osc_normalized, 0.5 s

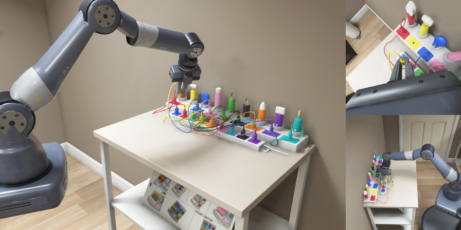R 635 247 132, 0 50 -87, 100 -2 -1, 11. Base. Camera 244 -826 481, 29 88 -37, 95 -32 0

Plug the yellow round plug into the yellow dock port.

[0.277, 0.375, -0.310, 0.432, -0.044, -0.279, 1.00, 0.000, 0.000, 0.000]
